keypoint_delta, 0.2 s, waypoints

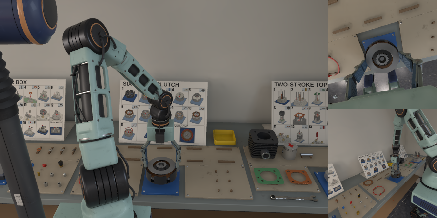R -21 735 945, 0 100 0, 100 0 -6, 107. Base. Camera 824, -1 47 88, 100 2 0

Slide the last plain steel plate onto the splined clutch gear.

R500503501503500499495500500
